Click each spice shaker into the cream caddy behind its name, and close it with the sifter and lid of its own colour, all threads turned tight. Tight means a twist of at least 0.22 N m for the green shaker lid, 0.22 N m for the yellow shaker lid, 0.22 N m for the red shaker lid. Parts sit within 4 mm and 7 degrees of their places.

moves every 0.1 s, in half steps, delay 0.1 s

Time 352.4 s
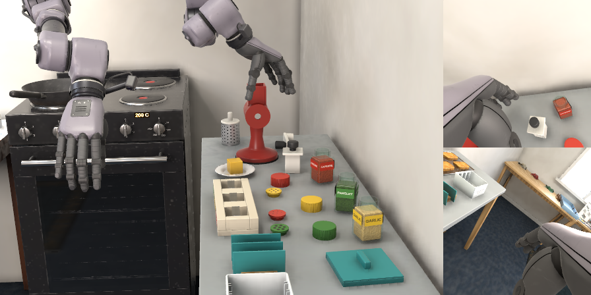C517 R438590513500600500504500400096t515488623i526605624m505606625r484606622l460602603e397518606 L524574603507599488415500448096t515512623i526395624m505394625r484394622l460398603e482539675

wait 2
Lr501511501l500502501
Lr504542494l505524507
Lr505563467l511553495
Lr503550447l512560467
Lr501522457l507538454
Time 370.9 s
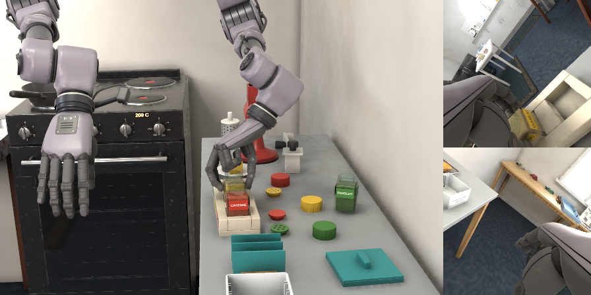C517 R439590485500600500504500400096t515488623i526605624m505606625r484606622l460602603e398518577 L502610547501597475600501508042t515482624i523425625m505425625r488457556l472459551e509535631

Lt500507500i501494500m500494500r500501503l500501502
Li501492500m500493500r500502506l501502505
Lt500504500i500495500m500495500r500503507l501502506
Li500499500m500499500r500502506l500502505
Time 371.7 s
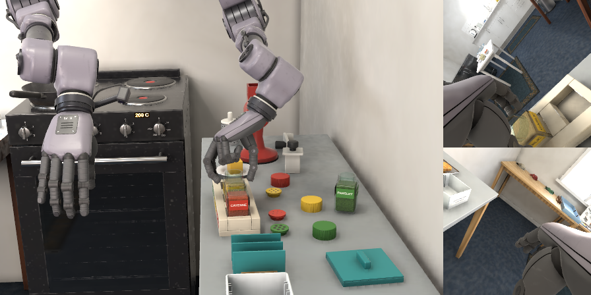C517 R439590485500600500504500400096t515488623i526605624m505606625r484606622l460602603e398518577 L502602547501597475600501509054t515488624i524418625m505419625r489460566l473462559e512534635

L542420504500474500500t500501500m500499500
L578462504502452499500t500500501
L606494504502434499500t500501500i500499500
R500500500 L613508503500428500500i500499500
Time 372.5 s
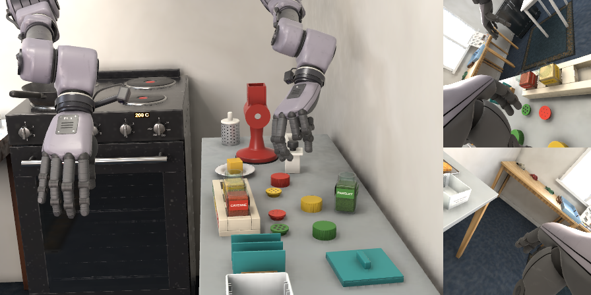C517 R440590485500600500504500400096t515488623i526605624m505606625r484606622l460602603e398518577 L541593549519597485561500580057t515489625i524417626m505417625r489460566l473462559e535518648

L595518500499442496500
L568522498499460498500
L543520499499476498500
L518512500
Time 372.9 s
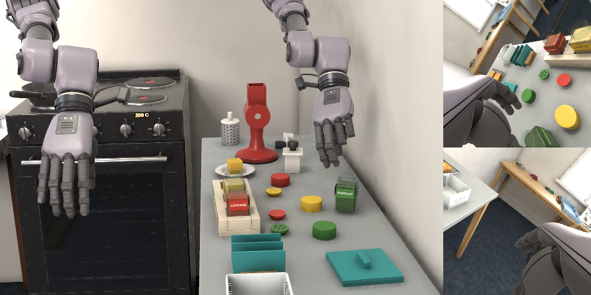C517 R440590485500600500504500400096t515488623i526605624m505606625r484606622l460602603e398518577 L556597549524597492533500594059t515490624i524416626m505416625r489460566l473462559e534519647

hold
hold
L500504500t500499500
L504520499t500497500i500501500m500501500
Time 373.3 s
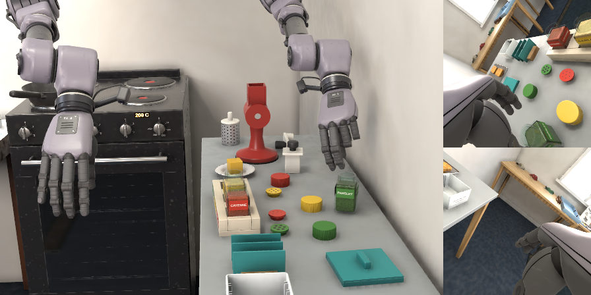C517 R440590485500600500504500400096t515488623i526605624m505606625r484606622l460602603e398518577 L556597549524597492532500595059t515490624i524416626m505416625r489460566l473462559e533520647

L510538497502498499500t501492500i500503500m500503500r500500498l500500499
L515550496t500499500i500500499m500501500r500500501l500500501
L515554496t500495500i500503500m500503500r500500499l500500499
L513548497t500503500i500501500m500501500r500500501l500500501
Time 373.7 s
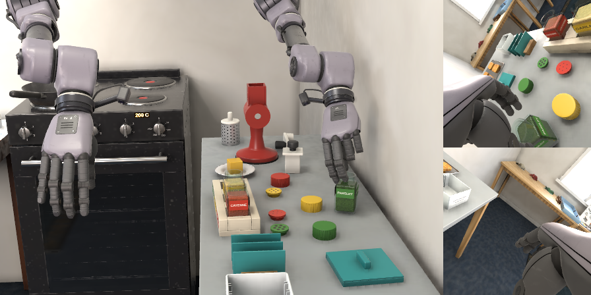C517 R439590485500600500504500400096t515488623i526605624m505606625r484606622l460602603e398518577 L559607548525597493531499595053t515486624i524418625m505418625r489460566l473462559e529524641

L510542497t500499500i500502500m500502500
L506524498t500497500i500504500m500504500
L503512500i500505500m500505500
Lt500496500i500505500m500505500
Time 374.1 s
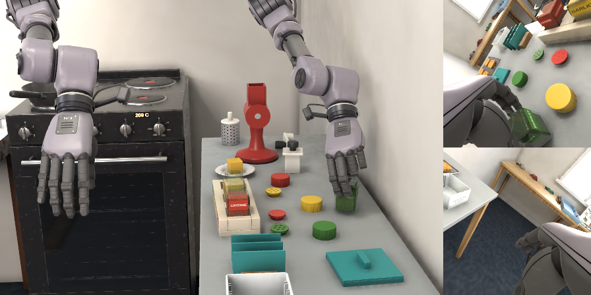C517 R440590485500600500504500400096t515488623i526605624m505606625r484606622l460602603e398518577 L560613548525597493531499595046t515483624i523422625m505422625r489460566l473462560e527526637

L502502499t500496500i500505500m500505500
Lt500496500i500505500m500505500
Lt500501500i500499500m500501500
Lt501486497i500505499m500506498r500500499l500500498
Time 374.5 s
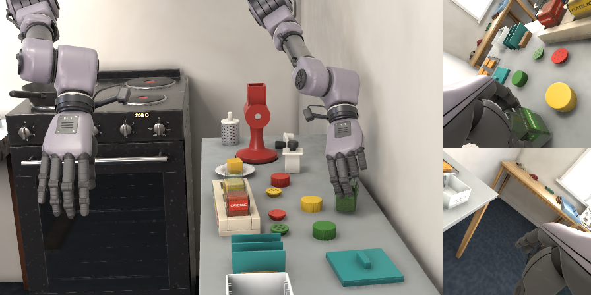C517 R440590485500600500504500400096t515488623i526605624m505606625r484606622l460602603e398518577 L561613547525597493531499595042t515482625i523426625m505426626r489460566l473462560e527526637

Lt502471492i499512497m500512495r500500497
Lt503462487i499519496m500518494l500500497
Lm500518494r500500497
L494488502500504500500t504463487i498520495m500519493r500500497l500500498
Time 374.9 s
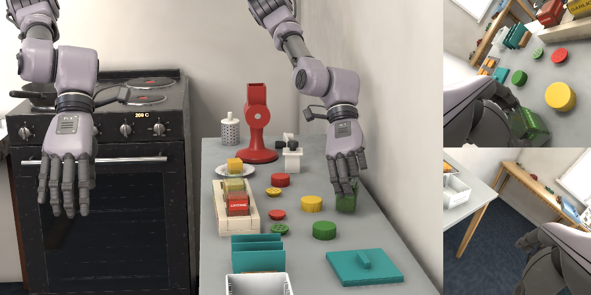C517 R440590485500600500504500400096t515488623i526605624m505606625r484606622l460602603e398518577 L561613548525597493531499595038t514479624i523426625m505426625r489460563l473462557e527526637

L482468507500510500500l500500498
L457458514500524500500r500500497l500500498
L425462522500542500500
L400470530500556500500r500499497l500499498
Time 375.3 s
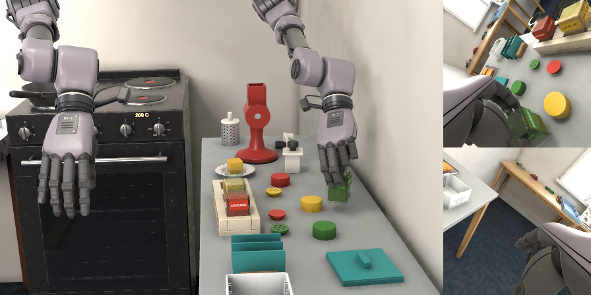C517 R440590485500600500504500400096t515488623i526605624m505606625r484606622l460602603e398518577 L552606550524596489547499588038t514479624i523426625m505426625r489460559l473462555e530523645

L392474532498560501500
L394474532500560503500
L394474532501560502500t505463487r500499499l500499498
L392474532501562502500
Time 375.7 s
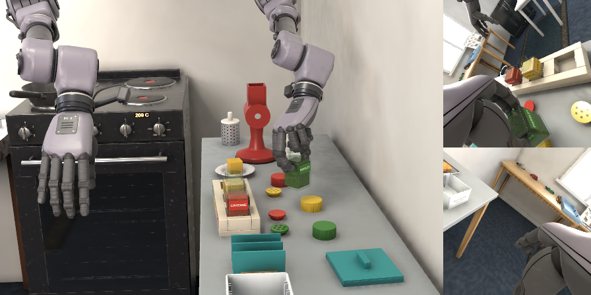C517 R440590485500600500504500400096t515488623i526605624m505606625r484606622l460602603e398518577 L530601557517596480579499561038t514479624i523426625m505426625r488459557l473461553e530521652

L392474532501562502500
L393476530501562502500r500499499l500499499
L396486531503558503500
L414504524500548503500
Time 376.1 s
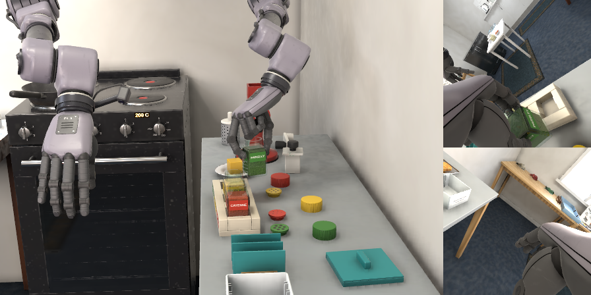C517 R440590485500600500504500400096t515488623i526605624m505606625r484606622l460602603e398518577 L507596563507597475597498522038t514479624i523426625m505426625r488457556l472460551e524525654

L449528513500530503500
L480534504501512502500
L494518499
hold
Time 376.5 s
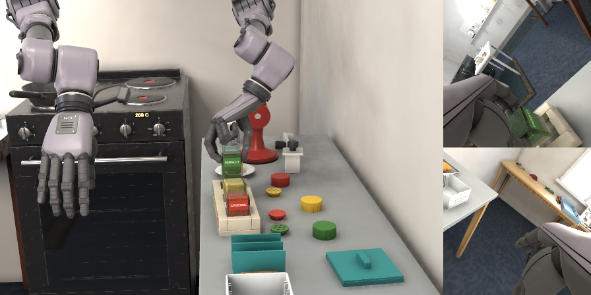C517 R439590485500600500504500400096t515488623i526605624m505606625r484606622l460602603e398518577 L500601565503597474600499509038t514479624i523426625m505426625r488457556l472460551e516530652

hold
hold
L500506500503500500500
L500516500504500502500t506463487m500519494
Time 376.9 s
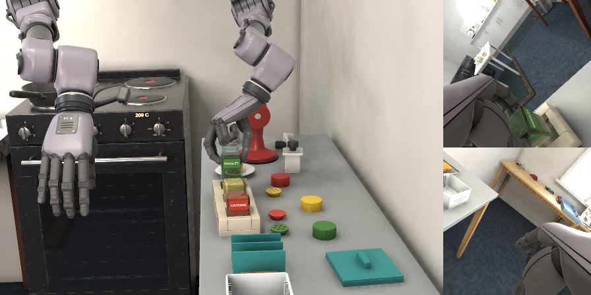C517 R440590485500600500504500400096t515488623i526605624m505606625r484606622l460602603e398518577 L500602565503597475600499509038t514479624i523426625m505426625r488457556l472460551e516530652

L500526500
L500530500
L500532500
L500532500
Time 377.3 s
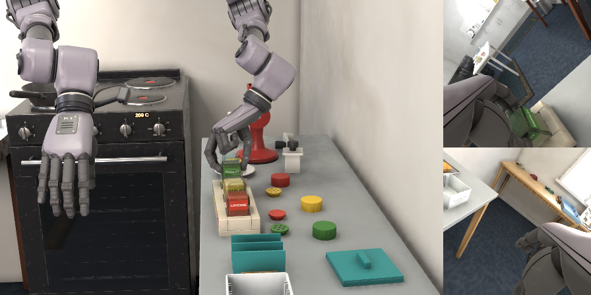C517 R439590485500600500504500400096t515488623i526605624m505606625r484606622l460602603e398518577 L500608565502597476600500509038t516479624i523426625m505427625r488457556l472460551e513532649

L500530503
L499524506
L499524508
Lt503463486
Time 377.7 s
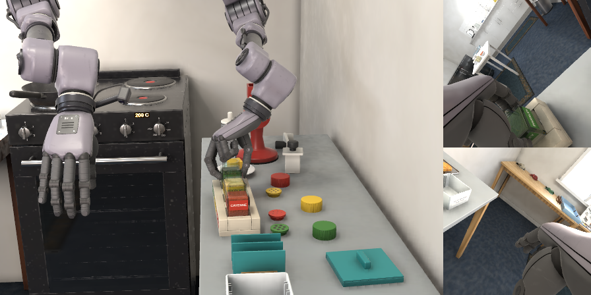C517 R440590485500600500504500400096t515488623i526605624m505606625r484606622l460602603e398518577 L500610565502597475600500509037t515479624i523427625m505427625r488457556l472460551e511532649

hold
hold
L501508504t502480496i499509499m500509498
L501498502t500500501i500500501m500500501
L501498502i500499500
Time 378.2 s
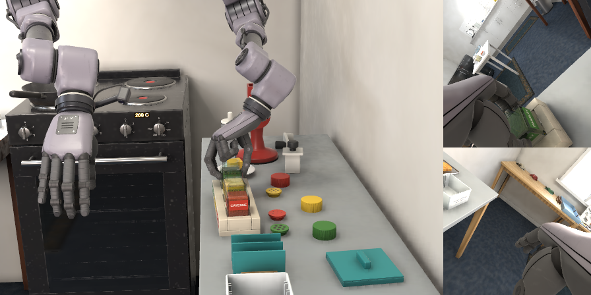C517 R439590485500600500504500400096t515488623i526605624m505606625r484606622l460602603e398518577 L500610565502597476600500509039t515481624i523426626m505426625r488457556l472460551e512532649

Lt501500500m500499500
Lt500500499i500499499
Lm500499499
Lt500504499i500496500m500496499
Lt500508500i501492500m500492499r500502505l500501504
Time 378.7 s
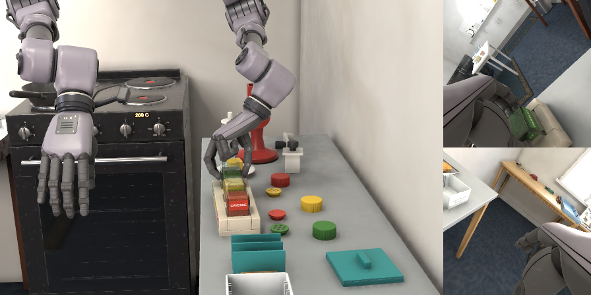C517 R439590485500600500504500400096t515488623i526605624m505606625r484606622l460602603e398518577 L500610565502597476600500509044t515483624i523423625m505424625r488457556l472460551e512532649

Lt500506500m500493500r500501505
Li500497500m500498500r500501505l500501504
Lt500500501i500501500r500501505l500501504
L501500502r500501505l500501504
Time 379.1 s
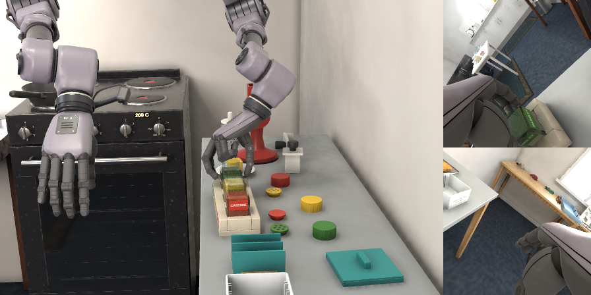C517 R440590485500600500504500400096t515488623i526605624m505606625r484606622l460602603e398518577 L500610565502597476600500509056t515489624i524417625m505418625r489459562l473461556e512532649

Ll500501503
hold
L500486500
L498460501
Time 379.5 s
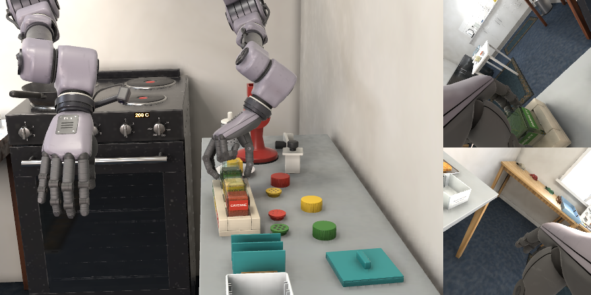C517 R439590485500600500504500400096t515488623i526605624m505606625r484606622l460602603e398518577 L500609565502597476600500509055t515488625i524418625m505419625r489460566l473462559e512532650

L500430503
L503406503
L517412505504486502500i500501500
L539440507512462506500t500495499i500503500m500502500r500500499
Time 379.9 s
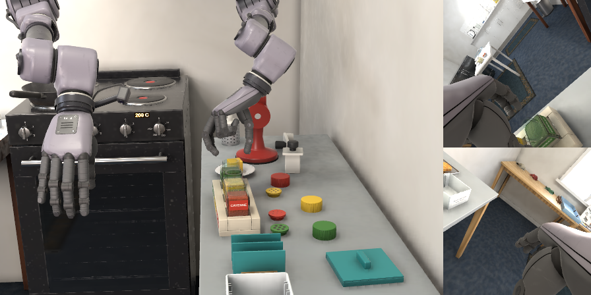C517 R440590485500600500504500400096t515488623i526605624m505606625r484606622l460602603e398518577 L502592566503597477599500512054t515488625i524418625m505419625r489460566l473462559e523525655

L560486510518442509500t500499500i500501501m500501501r500500501
L576534511520430512500t500498499i500502500m500501500
L576568510520428512500t500493500i500505500m500504500r500500499l500500499
L572582509518432509500t500499500i500501500m500501500r500501500l500500501
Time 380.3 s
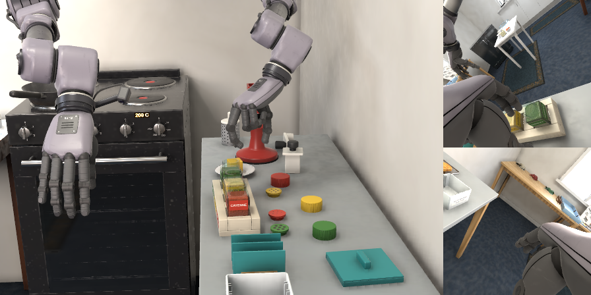C517 R440590485500600500504500400096t515488623i526605624m505606625r484606622l460602603e398518577 L516596569502600493583502555048t515484624i523422625m505421625r489460566l473462559e533517658

L558580507515446506500t500495500i500503500m500503500r500500499l500500499
L532568505508470504500t500503500i500499500m500499500r500500501l500500501
L513550500i500499500
Lm500499500
